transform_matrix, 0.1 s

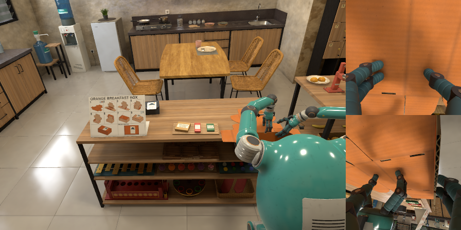R 529 -102 872, 33 58 -75, -93 32 -17, 111, tips 0 -64 146, 12 64 147, -12 64 146. L 612 -50 819, -1 0 -100, 100 -1 -1, 69, tips 0 44 145, 12 -42 146, -12 -42 146. Base. Camera -726 520 1813, 84 6 -54, 3 -100 -6
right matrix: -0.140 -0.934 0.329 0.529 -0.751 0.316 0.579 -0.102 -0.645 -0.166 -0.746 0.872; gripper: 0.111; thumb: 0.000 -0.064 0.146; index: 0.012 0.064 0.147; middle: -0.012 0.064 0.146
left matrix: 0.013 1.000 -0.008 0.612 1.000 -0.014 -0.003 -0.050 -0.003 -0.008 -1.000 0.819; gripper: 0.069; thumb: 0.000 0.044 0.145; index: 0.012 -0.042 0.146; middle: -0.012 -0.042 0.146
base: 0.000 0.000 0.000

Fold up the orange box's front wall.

right matrix: -0.147 -0.931 0.333 0.555 -0.758 0.322 0.567 -0.103 -0.635 -0.170 -0.753 0.865; gripper: 0.096; thumb: 0.000 -0.065 0.146; index: 0.012 0.063 0.147; middle: -0.012 0.054 0.148
left matrix: 0.016 1.000 -0.003 0.612 1.000 -0.016 -0.001 -0.050 -0.001 -0.003 -1.000 0.810; gripper: 0.071; thumb: 0.000 0.043 0.145; index: 0.012 -0.043 0.147; middle: -0.012 -0.045 0.147
